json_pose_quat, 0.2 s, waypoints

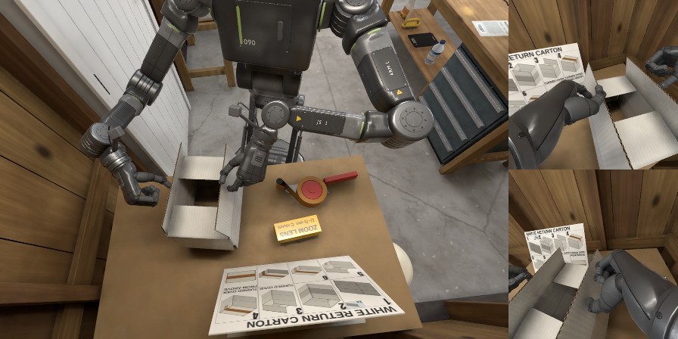R 540 -159 263, -15 74 -65, 98 22 2, 10, tips 4 10 121, 19 35 72, 5 36 72, -10 33 67, -20 34 62. L 444 -6 253, 15 -56 -82, -97 -24 -2, 0, tips 53 -74 95, 17 -74 123, 6 -35 72, -9 -33 67, -20 -34 62. Base. Camera 700 157 874, -43 -15 -89, -25 97 -4
{"right": {"position": [0.540, -0.159, 0.263], "rotation": [0.321, -0.566, -0.711, -0.268], "gripper": 0.010, "thumb": [0.004, 0.010, 0.121], "index": [0.019, 0.035, 0.072], "middle": [0.005, 0.036, 0.072], "ring": [-0.010, 0.033, 0.067], "little": [-0.020, 0.034, 0.062]}, "left": {"position": [0.444, -0.006, 0.253], "rotation": [0.181, 0.749, -0.589, 0.244], "gripper": 0.000, "thumb": [0.053, -0.074, 0.095], "index": [0.017, -0.074, 0.123], "middle": [0.006, -0.035, 0.072], "ring": [-0.009, -0.033, 0.067], "little": [-0.020, -0.034, 0.062]}, "base": [0.000, 0.000, 0.000]}

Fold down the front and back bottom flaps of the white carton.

{"right": {"position": [0.529, -0.127, 0.240], "rotation": [0.292, -0.577, -0.724, -0.241], "thumb": [0.011, 0.011, 0.123], "index": [0.019, 0.035, 0.073], "little": [-0.019, 0.034, 0.062]}, "left": {"position": [0.442, -0.034, 0.235], "rotation": [0.192, 0.741, -0.596, 0.243], "thumb": [0.054, -0.074, 0.095], "index": [0.021, -0.078, 0.125], "middle": [0.006, -0.036, 0.072], "ring": [-0.009, -0.034, 0.066], "little": [-0.019, -0.034, 0.062]}}
